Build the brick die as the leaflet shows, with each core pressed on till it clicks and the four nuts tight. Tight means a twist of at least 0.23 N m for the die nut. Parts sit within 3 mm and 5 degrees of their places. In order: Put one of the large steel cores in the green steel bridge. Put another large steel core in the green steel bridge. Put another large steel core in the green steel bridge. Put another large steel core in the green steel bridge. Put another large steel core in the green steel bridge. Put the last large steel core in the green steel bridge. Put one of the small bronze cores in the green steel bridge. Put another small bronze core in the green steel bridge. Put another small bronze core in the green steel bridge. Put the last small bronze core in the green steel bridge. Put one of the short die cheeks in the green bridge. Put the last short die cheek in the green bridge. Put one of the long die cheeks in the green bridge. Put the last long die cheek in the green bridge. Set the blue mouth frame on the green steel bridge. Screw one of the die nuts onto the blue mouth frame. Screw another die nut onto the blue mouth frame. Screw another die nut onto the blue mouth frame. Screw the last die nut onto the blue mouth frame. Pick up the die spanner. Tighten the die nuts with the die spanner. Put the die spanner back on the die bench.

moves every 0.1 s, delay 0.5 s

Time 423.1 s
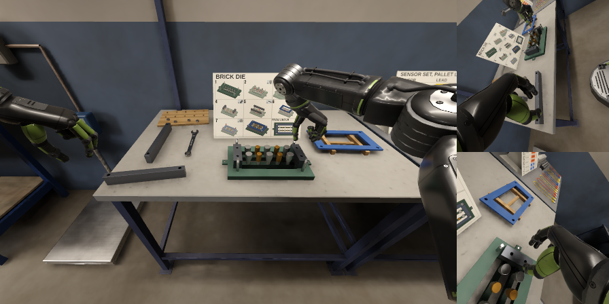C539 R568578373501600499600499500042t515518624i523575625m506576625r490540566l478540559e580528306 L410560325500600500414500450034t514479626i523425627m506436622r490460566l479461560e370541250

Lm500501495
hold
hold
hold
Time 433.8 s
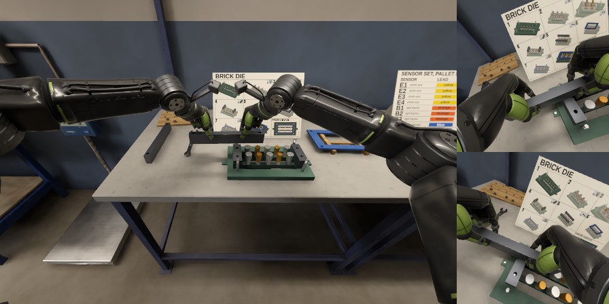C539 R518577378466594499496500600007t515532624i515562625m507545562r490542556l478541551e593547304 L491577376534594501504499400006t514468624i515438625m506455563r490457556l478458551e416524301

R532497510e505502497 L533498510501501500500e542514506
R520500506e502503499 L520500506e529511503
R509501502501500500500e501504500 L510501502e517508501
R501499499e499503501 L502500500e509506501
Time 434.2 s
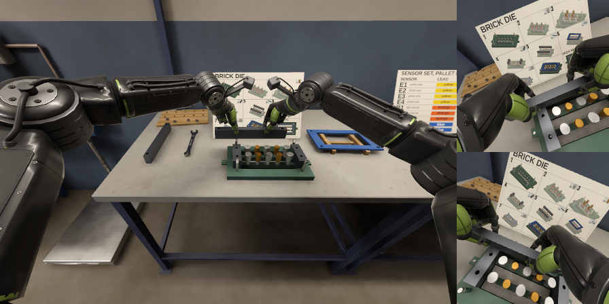C539 R540577385466594500498500600007t515532624i515562625m507545562r490542556l478541551e600549299 L513577384534594499501499400006t515468624i515438625m506455563r490457556l478458551e437528308

R498496498e498500502 Le505503501
Re497499502
hold
hold
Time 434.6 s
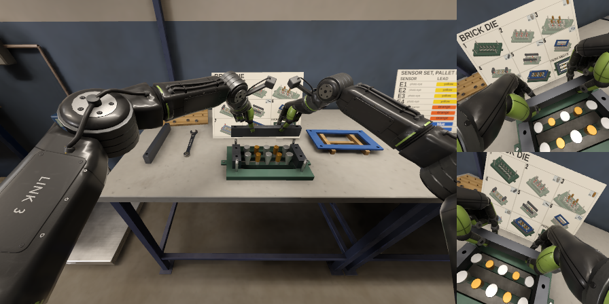C539 R551579389466594500499500600007t515532624i515562625m507545562r490542556l478541551e602550297 L523579387534594499500499400006t515468624i515438625m506455563r490457556l478458551e450532309

R498498496500501500500 L499498496
R498501494 L499501495500501499500
R498501494 L499501495
R498499497
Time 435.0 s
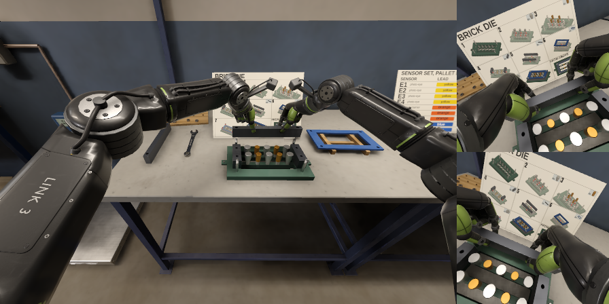C539 R551579389466594500500499600007t515532624i515562625m507545562r490542556l478541551e603550297 L524579388534594500500500400006t515468624i515438625m506455563r490457556l478458551e450532310

R498498498 L499498497
R498499498 L499499498
R498500498 L499500498
R498500497 L499500497
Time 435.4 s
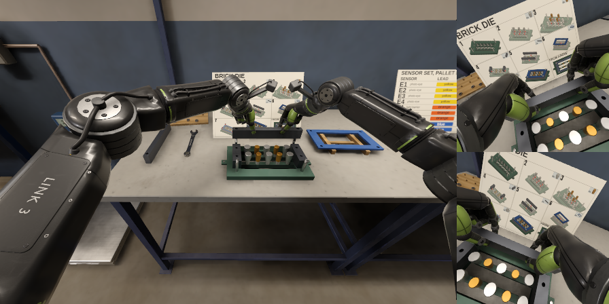C539 R551581388466594501501500600007t515532624i515562625m507545562r490542556l478541551e604551297 L524581387534594499500499400006t514468624i515438625m506455563r490457556l478458551e449533310

R498500497 L499501497
R497500498 L498502497
hold
R497496498
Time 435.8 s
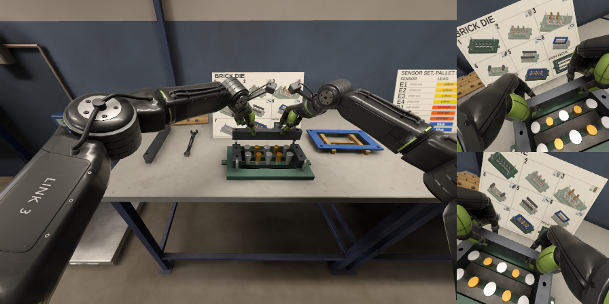C539 R551582388466594501501500600007t515532624i515562625m507545562r490542556l478541551e604552297 L524582387534594499500499400006t514468624i515438625m506455563r490457556l478458551e449533310

hold
hold
R497489498 L498494498
R497483498 L498488497
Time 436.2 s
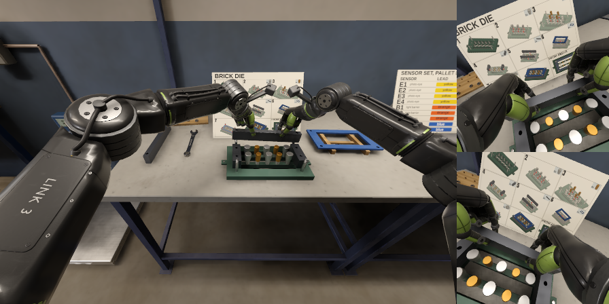C539 R551584388466594501501500600007t515532624i515562625m507545562r490542556l478541551e604552297 L524583387535594500500500400006t515468624i515438625m506455563r490457556l478458551e449534310

R498482498 L498486498
R499489497 L499487498
R499493498 L500491497
R499494498
hold
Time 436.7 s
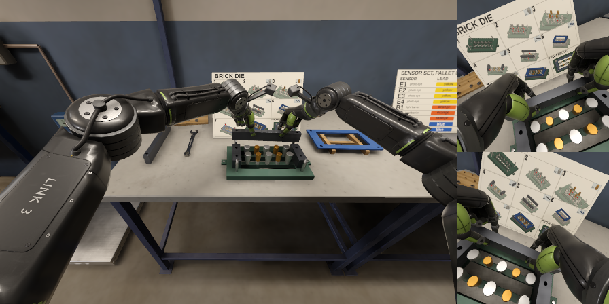C539 R551582388466594501501500600007t515532624i515562625m507545562r490542556l478541551e603551297 L523582387534594499500499400006t515468624i515438625m506455563r490457556l478458551e449533310

hold
R498497498500500501500 L499497498500500501500
R498499498 L499498498
R498500498 L499499497
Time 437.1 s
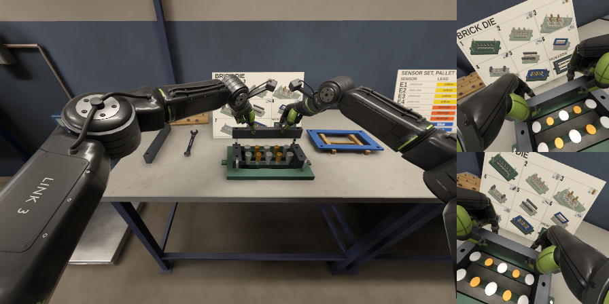C539 R551580388466594501501500600007t515532624i515562625m507545562r490542556l478541551e603551297 L524580387534594499500499400006t515468624i515438625m506455563r490457556l478458551e449532310

R498499498500499500500 L499498497
R498498498 L499498498
R498499498 L499498498
R498500498 L499499498e504501500
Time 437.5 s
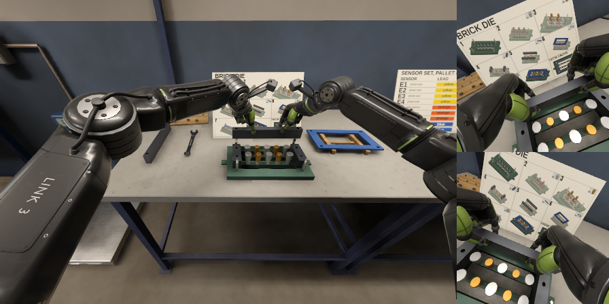C539 R551581388466594500501500600007t515532624i515562625m507545562r490542556l478541551e604551297 L524580387533594499500499400006t514468624i515438625m506455563r490457556l478458551e450533310

R498501498 L499500498e504501500
R498500498 L499500497t507462480
R498500497 L499500497
L499498498
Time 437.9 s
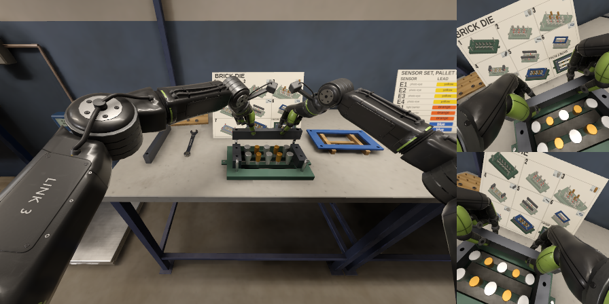C539 R551582388466594500500500600007t515532624i515562625m507545562r490542556l478541551e604552297 L524581387533594499500499400006t514468624i515438625m506455563r490457556l478458551e450533310

hold
R498496498
hold
R498497498 L499496498
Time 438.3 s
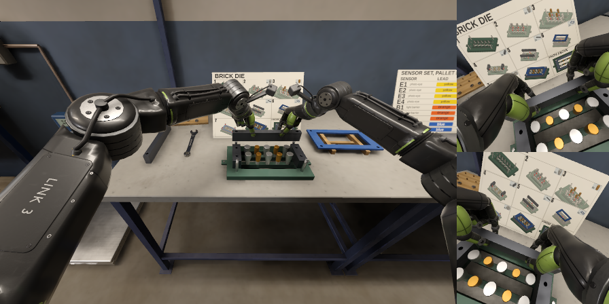C539 R551584388466594500500500600007t515532624i515562625m507545562r490542556l478541551e604553297 L524583387533594499500499400006t515468624i515438625m506455563r490457556l478458551e450533310

R498500498 L499500498
R498505498t506537482i508463480r500501500 L499506498
R498510498 L499511498
R498513498 L499513498
R498514498e499506501 L499513498
R498512498e500506499 L499512498
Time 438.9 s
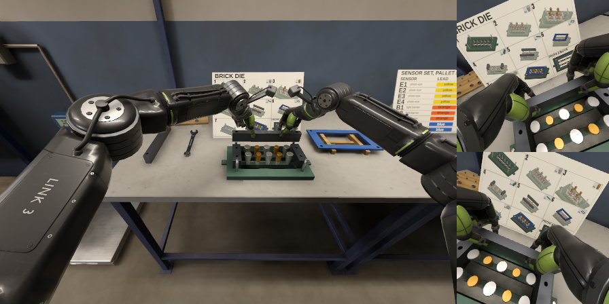C539 R551584388466594500500500600006t515532624i515562625m507545562r490542556l478541551e604553297 L524584387533594499500499400006t515468624i515438625m506455563r490457556l478458551e450534310

R498509498e498505502 L499509498
R498507498e499505500 L499506498
R498503498e499504500 L499503498
R498502498500500500500e498503501 L499501498
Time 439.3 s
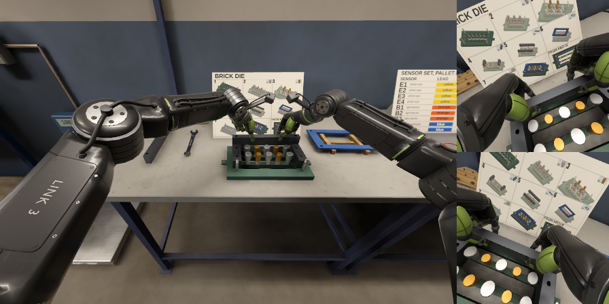C539 R551591388466594500500500600007t515532624i515562625m507545562r490543556l478541551e604556296 L524590387533594499500499400006t515468624i515438625m506455563r490457556l478458551e449537311

Re498501501 L499499498
hold
hold
hold
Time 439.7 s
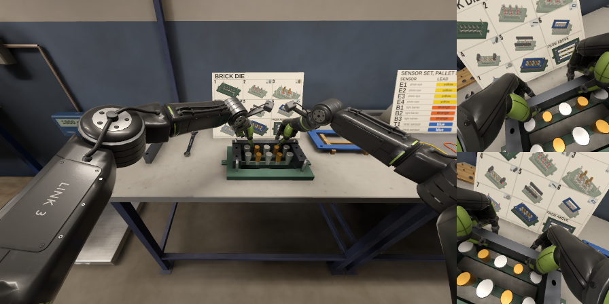C539 R551596388466594500500500600006t515532624i515562625m507545562r490543556l478541551e605558296 L524596387533594499500499400006t515468624i515438625m506455563r490457556l478458551e449539311

R499496499 L498496498
hold
hold
hold
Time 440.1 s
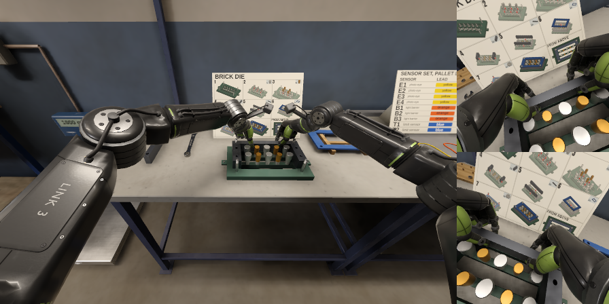C539 R551596389465594500500500600006t515532624i515562625m507545562r490543556l478541551e605558296 L524596387533594499500499400006t515468624i515438625m506455563r490457556l478458551e449539312

R499495498
hold
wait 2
Rt505536483i507465482 Lt506464483i507535482
R498499498t502518494i503482494 L499499498t503482494i503518494
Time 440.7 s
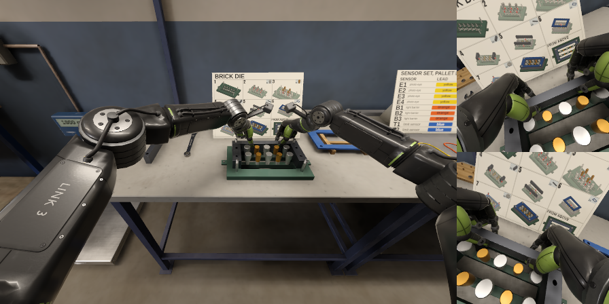C539 R551596388466594500500500600007t515532624i515562625m507545562r490543556l478541551e604558296 L523596387533594499500499400006t515468624i515438625m506455563r490457556l478458551e449539311

R498501498t500499500i500501500 L500501498t500501500i500499500
R498501498t500498500i500502500 Lt500502500i500498500
Rt500496500i500503500 Lt500504500i500496500
Rt501494500i500505500m500499503r500499502l500499501 Lt500507500i500495500m500501503r500502502l500501502
Ri500505499m500499504r500497504l500499503 Lt500506500i500495500m500502504r500501504l500501503
Rt500497500i500502499m500500506r500497505l501497504 Li500499500m500502507r500503505l501502506
R499500498t499500500m500500506r500499506l501499505 Lm500501507r500501506
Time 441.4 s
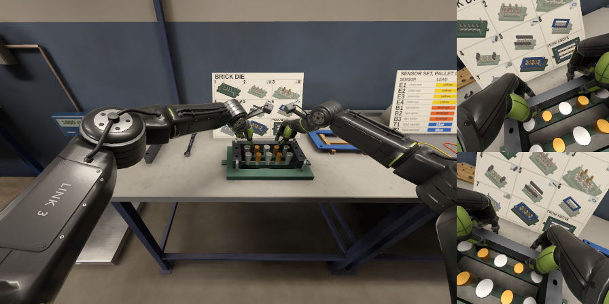C539 R551596389465594500500500600010t515530624i515564626m507545562r490543556l478541551e605558297 L524596387534594499500499400009t515470624i515435626m506455563r490457556l478458551e450540312

Ri500499500m500500506r500500504 Lm500499506r500500504l500500503
Rm500500505r500501503l500500503 Lt499504501r500500504l500500502
R500497499m500500503r500500502 L498497498t498504501r500500502l500500502
R500493499r500500502l500500502 L498494498t498504501m500500501r500500502
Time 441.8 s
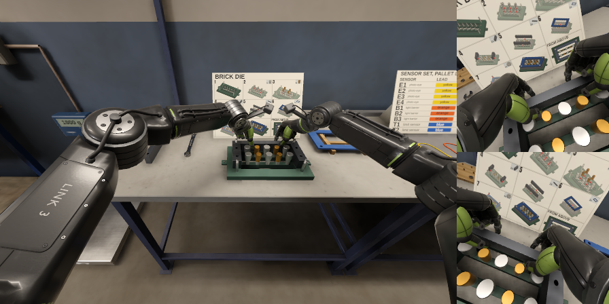C539 R551597389465594500500500600016t516525624i515569625m507544567r490540560l478540554e604559297 L524596387533594499500499400015t516473624i515430626m506457567r490459559l478460554e450540312

R499488498m499500501 L498489498
R499486498 L498486498t498502500r500500501
R499484499 L498484499t500499500
R499481499 L499483499
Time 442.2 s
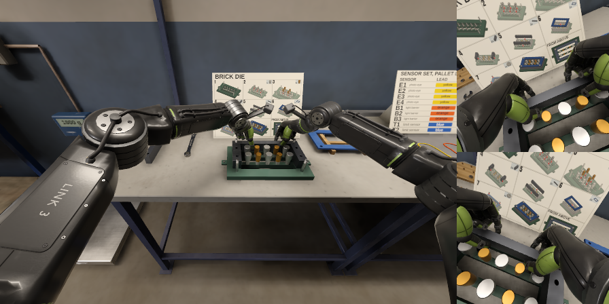C539 R551597388466594500500500600015t516526624i515568625m507544573r490541565l478539558e604558297 L524596387533594499500499400015t516474625i515431626m507456573r490460565l478460558e450540312

R499476496500507500500 L499478499t501498500
R499472490500517500500 L499471498
R499474481500524500500 L499473498
R498480472500527500500 L499480498
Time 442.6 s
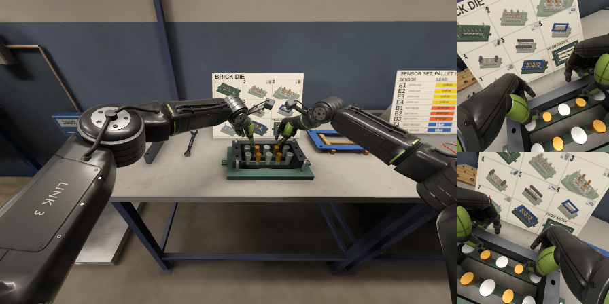C539 R551592389466594500500500600015t515526624i515568625m506544574r490540566l478539559e604557297 L524591387533594499500499400018t514477625i515431626m507457574r490460566l478460559e450538312

R498489469500525500500e507488493 L499489499
R498495471499519499500e504490495
R498498476499512499500 Le503499499
R498500481
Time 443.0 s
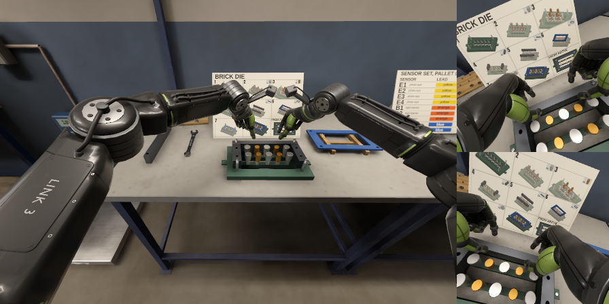C539 R551581385466594508522500598015t515526624i515568625m506544574r490540566l478539559e606551295 L524581387533594499500499400016t515475625i515431626m507457574r490460566l478460559e450534311

R499499488
hold
hold
R498499499
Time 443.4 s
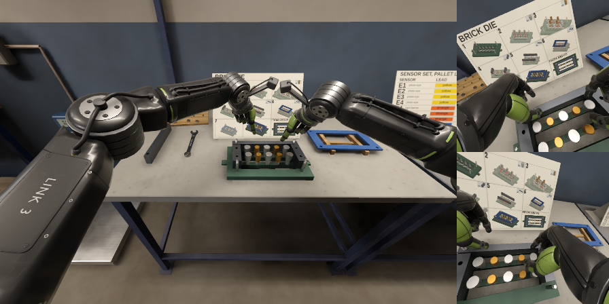C539 R551578373470594518550500587015t515526624i515568625m506544574r490540566l478539559e609547292 L524578387533594499500499400016t515475625i515431626m507457574r490460566l478460559e451532310

hold
hold
hold
R497498499 L497498498
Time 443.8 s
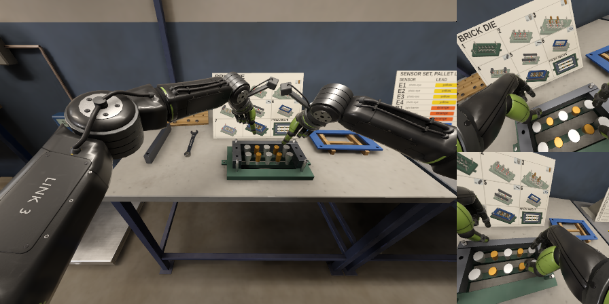C539 R551578370470594517550500586015t515526624i515568625m506544574r490540566l478539559e610547291 L524578387533594499500499400016t515475625i515431626m507457574r490460566l478460559e451532310

hold
hold
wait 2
B502501503
B509504512
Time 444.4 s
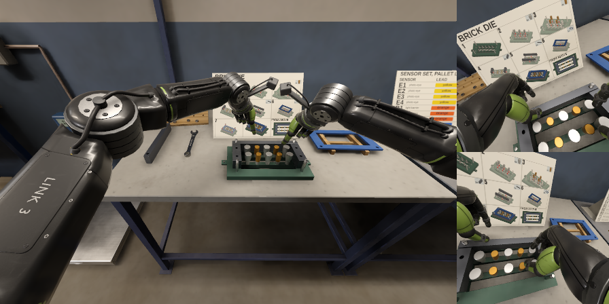C539 R550578370470594517550500587015t515526624i515568625m506544574r490540566l478539559e610547292 L523578387533594499500499400016t515475625i515431626m507457574r490460566l478460559e450532310

B519509526
B529515541
B539520554
B545523563
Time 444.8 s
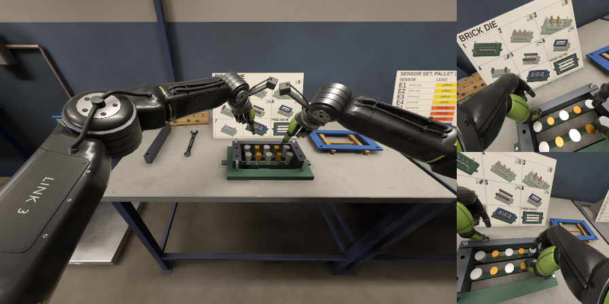C539 R550578370470594517550500587015t515526624i515568625m506544574r490540566l478539559e610547292 L523578387533594499500499400016t515475625i515431626m507457574r490460566l478460559e450532311

B549526568
B550527571
B551527571
B548525568
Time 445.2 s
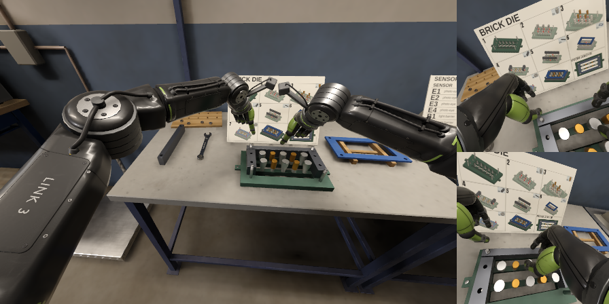C538 R549578371470594517550500587015t515526624i515568625m506544574r490540566l478539559e609547293 L523578388533594499500499400016t515475625i515431626m507457574r490460566l478460559e449532312

B543523562
B537519552
B528514539
B518509525
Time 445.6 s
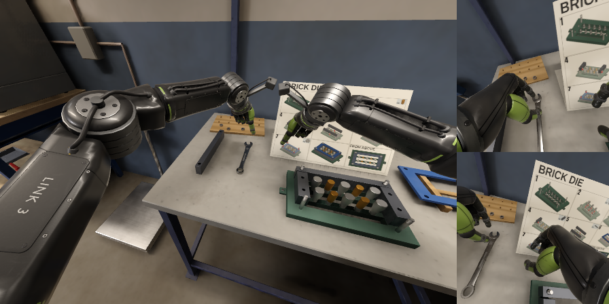C539 R550578370470594517550500587015t515526624i515568625m506544574r490540566l478539559e610547291 L523578387533594499500499400016t515475625i515431626m507457574r490460566l478460559e449532310

B508504511
hold
hold
hold
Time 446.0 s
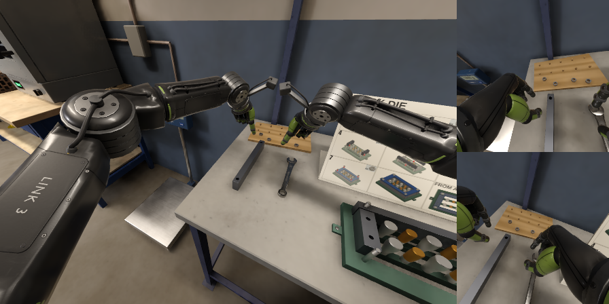C539 R551578369471594517550500587015t515526624i515568625m506544574r490540566l478539559e611547290 L524578386534594499500499400016t515475625i515431626m507457574r490460566l478460559e451531309

hold
hold
hold
hold
